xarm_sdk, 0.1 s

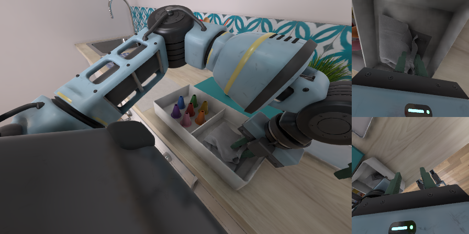R 429 -96 1043, 0 0 -100, -49 -87 0, 50. L 441 70 931, 1 31 -95, -2 -95 -31, 22. Base. Head 49 46. Camera 188 61 1244, 45 53 -72, 76 -65 0
right.set_servo_cartesian([429.2, -95.5, 1043.2, 179.7, 0.0, -29.6])
right.set_gripper_position(386)
left.set_servo_cartesian([440.7, 69.7, 930.9, -162.2, 0.0, -1.2])
left.set_gripper_position(174)
base.move(0.0, 0.0, 0.0)
head.move(49.4, 45.7)

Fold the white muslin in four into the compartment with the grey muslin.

right.set_servo_cartesian([428.2, -118.3, 1043.2, 179.7, 0.0, -29.6])
left.set_servo_cartesian([440.1, 68.9, 931.9, -162.2, 0.0, -1.2])
base.move(0.0, 0.2, 0.0)
